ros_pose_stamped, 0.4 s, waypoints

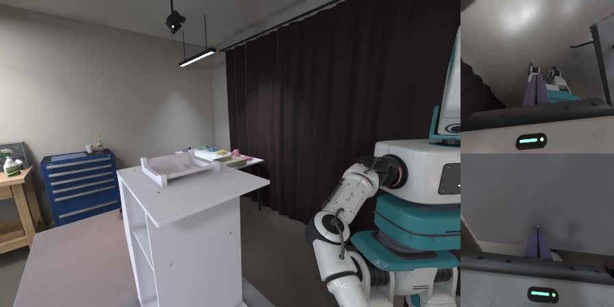R 439 -396 16, -21 30 -93, -82 -58 0, 2. L 274 153 413, -3 -3 -100, 30 -95 2, 2. Base. Camera 639 -724 703, -98 4 -22, 4 100 -3
right_pose: {position: {x: 0.4387, y: -0.3963, z: 0.0156}, orientation: {x: -0.872, y: 0.452, z: 0.167, w: 0.088}}
right_gripper: {position: 0.0024}
left_pose: {position: {x: 0.2744, y: 0.1531, z: 0.4126}, orientation: {x: 0.988, y: 0.152, z: -0.018, w: 0.013}}
left_gripper: {position: 0.0024}
base: {forward: 0.0000, left: 0.0000, turn_left: 0.000}

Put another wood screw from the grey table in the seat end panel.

right_pose: {position: {x: 0.4330, y: -0.3567, z: 0.1520}, orientation: {x: -0.929, y: 0.356, z: 0.085, w: 0.058}}
right_gripper: {position: 0.0000}
left_pose: {position: {x: 0.2749, y: 0.1527, z: 0.4127}, orientation: {x: 0.988, y: 0.152, z: -0.019, w: 0.013}}
left_gripper: {position: 0.0000}
base: {forward: -0.0001, left: 0.0000, turn_left: 0.000}
